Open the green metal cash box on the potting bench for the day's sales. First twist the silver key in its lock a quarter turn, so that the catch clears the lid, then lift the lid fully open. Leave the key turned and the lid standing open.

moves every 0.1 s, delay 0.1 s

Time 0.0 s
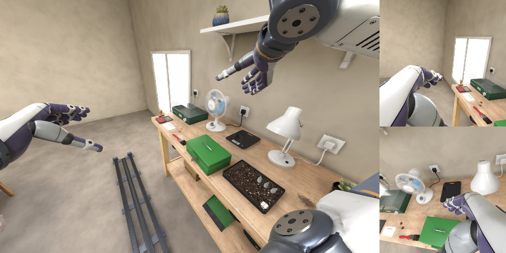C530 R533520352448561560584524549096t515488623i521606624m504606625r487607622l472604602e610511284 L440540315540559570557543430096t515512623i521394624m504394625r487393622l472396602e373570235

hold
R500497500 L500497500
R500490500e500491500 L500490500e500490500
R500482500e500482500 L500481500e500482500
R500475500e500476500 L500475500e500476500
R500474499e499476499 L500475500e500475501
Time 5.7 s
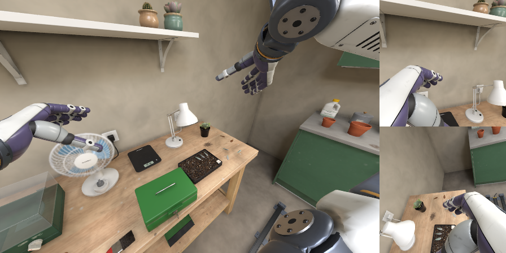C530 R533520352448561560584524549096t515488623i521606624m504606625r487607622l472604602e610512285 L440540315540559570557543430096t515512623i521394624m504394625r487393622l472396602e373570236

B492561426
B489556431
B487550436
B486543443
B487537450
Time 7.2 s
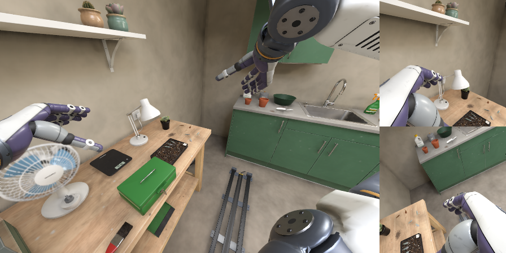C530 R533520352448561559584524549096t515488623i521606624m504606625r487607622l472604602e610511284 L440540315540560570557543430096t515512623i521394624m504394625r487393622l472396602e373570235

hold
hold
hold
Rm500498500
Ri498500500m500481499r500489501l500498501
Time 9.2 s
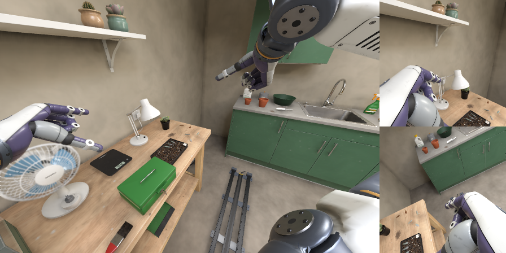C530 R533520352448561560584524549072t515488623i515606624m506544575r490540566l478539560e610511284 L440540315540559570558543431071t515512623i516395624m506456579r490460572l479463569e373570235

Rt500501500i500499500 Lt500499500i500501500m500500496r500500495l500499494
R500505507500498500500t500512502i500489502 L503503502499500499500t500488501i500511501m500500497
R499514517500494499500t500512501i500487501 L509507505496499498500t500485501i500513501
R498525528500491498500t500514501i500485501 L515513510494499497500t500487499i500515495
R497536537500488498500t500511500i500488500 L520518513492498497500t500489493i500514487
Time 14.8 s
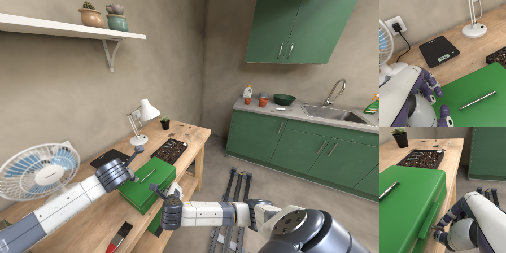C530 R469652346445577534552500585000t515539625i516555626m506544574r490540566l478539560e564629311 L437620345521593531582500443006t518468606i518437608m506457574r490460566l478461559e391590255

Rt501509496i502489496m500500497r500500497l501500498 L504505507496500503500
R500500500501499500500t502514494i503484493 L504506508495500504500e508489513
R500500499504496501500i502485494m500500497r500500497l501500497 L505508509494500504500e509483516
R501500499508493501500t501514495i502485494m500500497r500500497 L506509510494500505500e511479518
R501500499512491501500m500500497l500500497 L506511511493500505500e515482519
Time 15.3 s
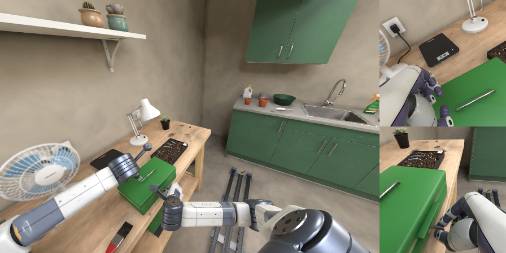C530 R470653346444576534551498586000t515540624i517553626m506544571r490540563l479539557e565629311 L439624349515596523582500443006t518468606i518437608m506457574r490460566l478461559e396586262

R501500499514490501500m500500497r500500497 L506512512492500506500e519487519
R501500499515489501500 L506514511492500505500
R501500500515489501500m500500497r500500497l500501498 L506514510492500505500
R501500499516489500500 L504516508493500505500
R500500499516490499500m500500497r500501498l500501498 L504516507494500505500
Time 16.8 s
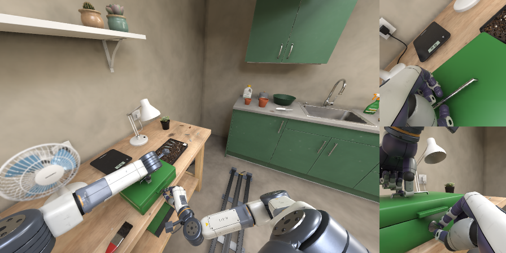C530 R470653347430553548510441580000t517540624i517554626m506545562r490542556l478542551e580621313 L443641356499600501582501443006t518468606i518438607m506457574r490460566l478461559e414583275

hold
Lt500496501i500504501
Rt498514495r500501500 L500505499
L500505499i500504501
Lt500502500i500504501
Li500504501
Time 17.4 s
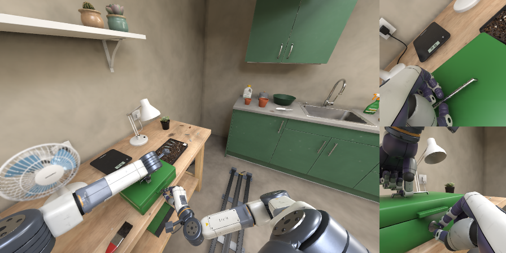C530 R470653347429552548510441580000t517540624i517554626m506545562r490543556l478542551e579621313 L443641356499600501582501443001t517465606i518441607m506457574r490460566l478461559e414583275

Li500504500
Li500504501
Li500504501
hold
L501505499499500499500t500499500i500500501
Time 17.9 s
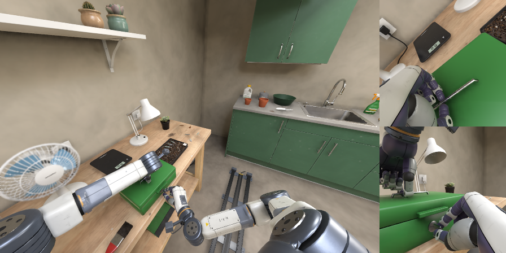C530 R470653346429553548510441580000t517540624i517554626m506545562r490543556l478542551e580621313 L442641357499600501582501443000t517467606i519447607m506457574r490460566l478461559e414583275

Lt501495498i501503498m500500498r500500498l501500498
Lt501491497i501506497m500500497r500500497
L500502499t501492497i501506497m500500497r500500497l501499497
L499497500t501492497i501507498m500500497r500500497
L498493500m500500497r500500497l501500498
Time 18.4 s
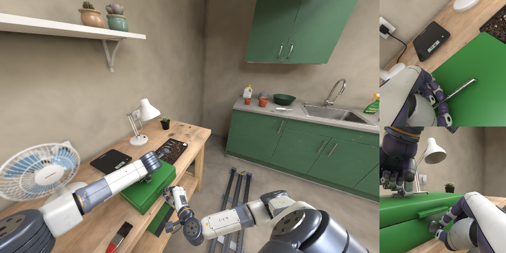C530 R470653346429553548510441580000t517540624i517554626m506545562r490543556l478542551e580620313 L443641356500600500582500443000t518464605i519448606m506457571r490460563l479460557e414583275

L497490501t501491497m500500497r500500497l500500498
L497489501t501490495i502508495m500500497r500500497l500500498
L497490501i502509494m500500497l500500498
L497490501m500500497r500499497l500499498
Rt497514494i502484493 L497491501m500500497l500499498
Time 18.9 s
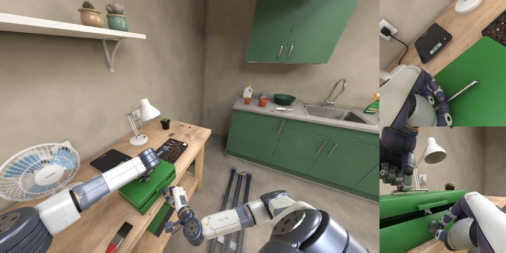C530 R470653346429553547510441580000t517540624i517554626m506545562r490543556l478542551e580621313 L442637357500600500583500443000t518464606i519449608m507456566r490460559l479460553e413581275

Lm500499498
L499496500
Lm500499499r499499499l500499499
hold
hold
R501498499505497498500 Lt500490495r500498499
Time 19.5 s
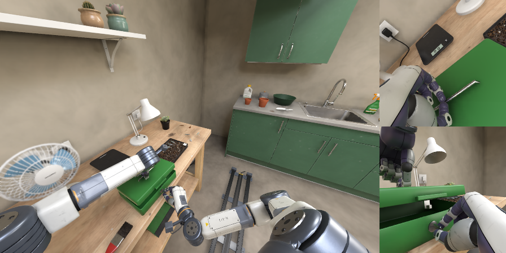C530 R470653346429553547510441580000t516540624i516553626m506545562r490543556l478542551e580621313 L441636357500600500583500444000t518464606i519449608m507455563r490458556l478458551e413580275

R501497499510494496500
R501497499514492495500
R501498499515491494500
R501498499514491493500
R501499499514491492500
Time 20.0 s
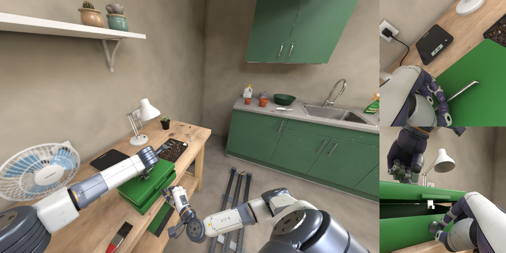C530 R470652346428550549498428570000t516539624i516553625m506545562r490543556l478542551e581618314 L441636357500600500583500444000t518464606i519449608m507455563r490457556l478458551e413580275

R501499499514491492500e504488509
R501499499514491491500
R501498499514491491500
R501499499513490491500
R501499499513490491500
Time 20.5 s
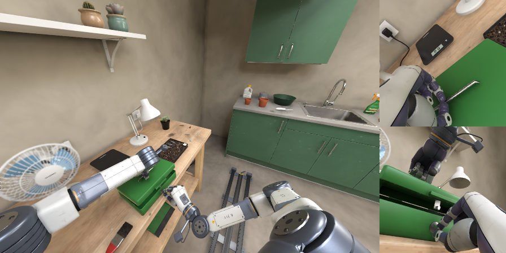C530 R470652346428548550478416549000t516538624i516553625m506545562r490543556l478542551e583614318 L441636357500600500583500444000t518464606i519449608m507455563r490457556l478458551e413580275

R501499499513490491500t496516494i503485494
R501499499513491490500
R501499499514491490500
R501499499513491491500
R501499500513490491500
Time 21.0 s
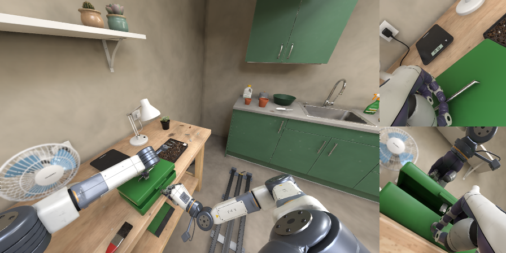C530 R470652346428548550458412524000t516538625i518553626m506545562r490543556l478542551e585609321 L441636357500600500583500444000t518464606i519449608m507455563r490457556l478458551e413580275

R501499500511491491500 Lt500491496i502510492
R501499500509493493500 L501499499
R501499499506496496500 L501502499
Ri501486495 L502505498
hold
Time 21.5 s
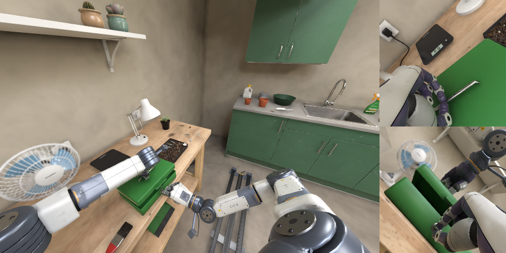C530 R470652346428548550446416502000t517537625i518553626m506545562r490543556l478542551e586604323 L441636357500600500583500444000t518464607i520449608m507455563r490457556l478458551e413580275

L501501499
hold
Ri503485494
hold
R501499500498501500500t497509497i501492497 Lt500495498i500505497
R501500500496502501500t500501500i499500500 Lt500501500i500501500
R501499500495503503500t500498500i499502500 Lt500502500i500498500
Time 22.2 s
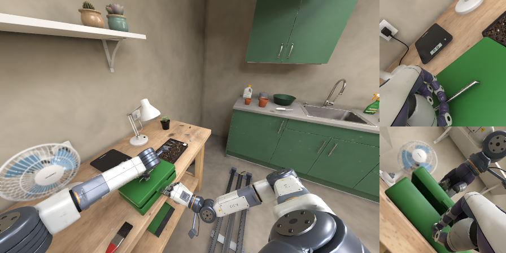C530 R470652346428548550446416503000t517537625i517553626m506545562r490543556l478542551e587604323 L442637357500600500583500444000t518464607i520449608m507455563r490457556l478458551e413581275

R501499500494504504500t499496500i499504500 Lt500505501i500496500
R505497497493505505500t499491499i499512499m500500502r500499502l500499501 L500494499501500500500t499510500i499486500m500501503r500501502l500501501
R513493493492505507500t498479498i499519499m500497504r500500504l500499504 L499482497502500499500t499518501i498479499m500501506r500504504l500501503
R514485495492506508500t498485499i499517500m500500505r500499504l500499503 L497470490505500496500t498514500i497479499m500500506r500501505
R506476503493506508500t499493500i499509500m500498506l501499505 L495464480509500494500i498488499m500500506r500501503l501501505e466494481
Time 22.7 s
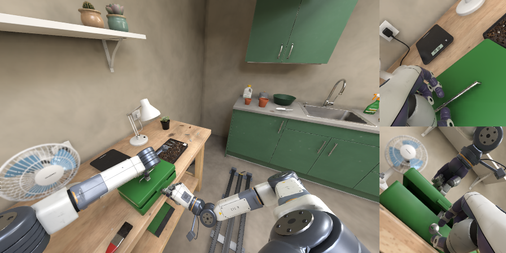C530 R472651345427548550454413516014t516526625i516565625m506544564r490542558l478541553e588606321 L442635356500600501582501443015t517476608i519435608m507456566r490458558l478459552e412579275

R495472510495504506500t500501500i500503500m500500506r500497504 L493467467512500492500t499502499m500500505r500499504
R489472514498502504500m500500506r500498504l501499504e497493508 L491472456513500490500i499499500m500500504r500500504l500500503
R487478514500501503500t500501500r500499504l500500502 L491478448513500490500l500500502
R485488513 L492483444513500491500r500500502
R486495511l500500501 L493488444512500491500
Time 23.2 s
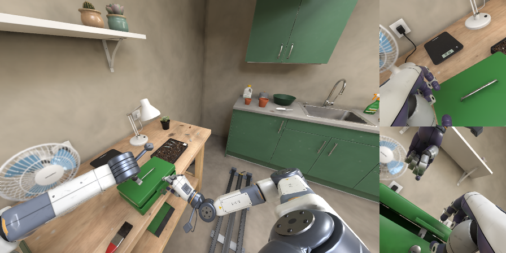C530 R471638350426544551464410525025t515519624i515575625m506543573r490540564l479539559e589602323 L439619340514597521583501444029t516483607i516423607m507456573r490459564l478460558e391579260

R489498508r500500501 L493492444512500491500r500501501l501500501
R492498505 L494496450510501492500r500501501
R495495503499500499500 L495498458508501494500l500501501
R497490502499500498500 L497499471505500496500
R498485502499500498500t500503500 L499500485
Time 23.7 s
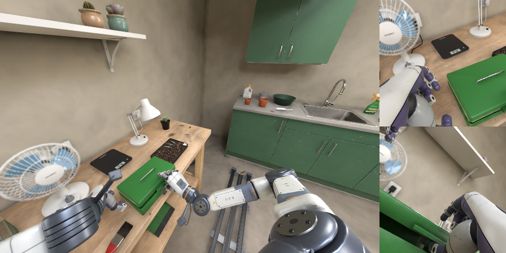C530 R466636353426544551464410525027t515517624i515575625m506543574r490540566l479539560e586604325 L436614315526588540582501443029t516483607i516423607m507456574r490460566l479460559e376583236

R496480504498500497500t500505500 L500500497500500499500
R494475505497500496500
R491469507497501495500t500506499
R488467507496501494500t500506499e497483512
R485466509496500494500t499506499e492482515
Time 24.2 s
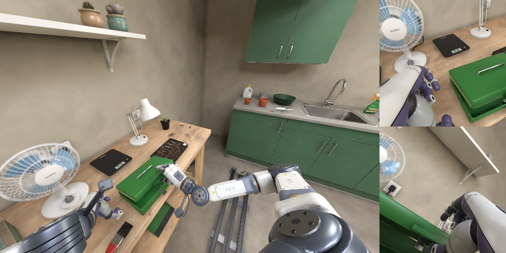C530 R462624355430552549458414530027t516517624i515575625m506543574r490540566l479539560e586597328 L436614311528587541583500444029t516483607i516423607m507456574r490460566l478461560e374583232

R483468510496500494500t499505500e490483516
R483473510497500495500e488486514
R485478509497500496500t500505500e487487513
R489486506498500497500
R495493503t500503499
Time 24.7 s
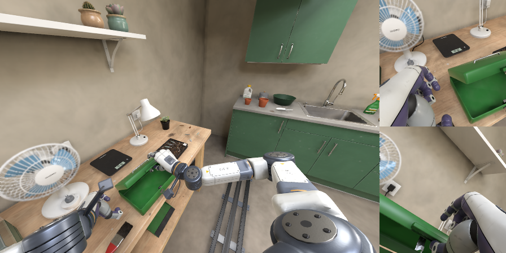C530 R455612360434560546451420534024t515520625i515575625m506543574r490540566l479539560e581591334 L436614311528587541583500444029t516483607i516423607m507456574r490460566l478461560e374584232

hold
R500500500t500501499
Rt500501500
Rt500500501i500495500
R497499501499500499500t500499500i500489500
R493497503498500497500i500489500
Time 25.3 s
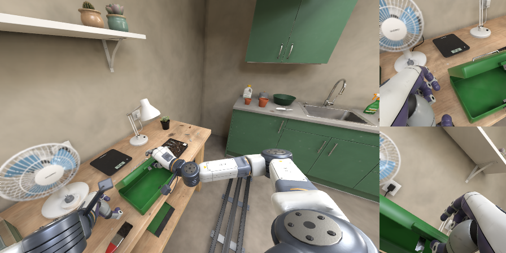C530 R454610360435561545450421535023t515521624i515574625m506543574r490540566l479539560e580590335 L436614311528587541583500444029t516483607i516423607m507456574r490460566l478461560e374583232

R487492507496500494500t501505499i500500499
R481488511493500491500t501510499i500500499m500500498r500501498l500500498
R475485515491500488500t501509499m500500497r500500497
R471485517491500486500t501508499i500497499m500500497r500500497l501500497
R468486518490500485500i500497500m500500497r500500497
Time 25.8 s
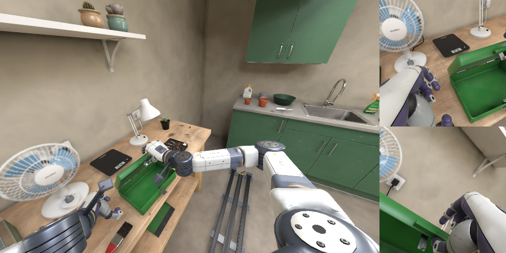C530 R447606364443572540441431542013t515526623i515566625m506544572r490540564l478539558e572583341 L436614311528587541583500444029t516483607i516423607m507456574r490460566l478461560e374583232

R467488519489500485500t501504500m500500497l500501498e456461517
R467491520489501485500i501498500r500501498e456462513
R468494519490501486500t500504500i500497499l500501499e455466509 Le501504499
R470498518490500486500t500505499i500495499m500500499l500500499
R473500516491500488500t500505499i500495499m500500498r499501498l500500498
